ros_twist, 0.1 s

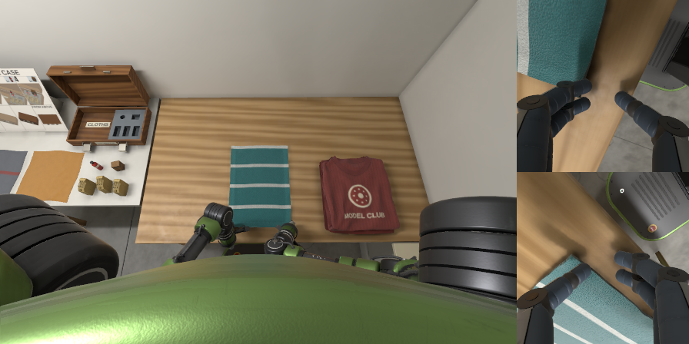R 220 -103 29, 18 0 -98, -75 64 -14, 27, tips 0 -22 146, 12 21 147, -12 22 146. L 216 114 29, 18 -1 -98, -96 -20 -17, 26, tips 0 22 146, 12 -21 147, -12 -21 146. Base. Head 0 68. Camera 88 0 1025, 38 0 -93, 0 -100 0

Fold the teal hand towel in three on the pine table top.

right_twist: {linear: {x: 0.000, y: 0.000, z: 0.000}, angular: {x: 0.00, y: 0.00, z: 0.00}}
right_gripper: {position: 0.026}
right_thumb: {thumb_x: 0.000, thumb_y: 0.000, thumb_z: 0.000}
right_index: {index_x: 0.000, index_y: 0.000, index_z: 0.000}
right_middle: {middle_x: 0.000, middle_y: 0.000, middle_z: 0.000}
left_twist: {linear: {x: 0.000, y: 0.000, z: 0.000}, angular: {x: 0.00, y: 0.00, z: 0.00}}
left_gripper: {position: 0.027}
left_thumb: {thumb_x: 0.000, thumb_y: 0.000, thumb_z: 0.000}
left_index: {index_x: 0.000, index_y: 0.000, index_z: 0.000}
left_middle: {middle_x: 0.000, middle_y: 0.000, middle_z: 0.000}
cmd_vel: {linear: {x: 0.000, y: 0.000}, angular: {z: 0.00}}
head: {pan: 0.00, tilt: 0.00}
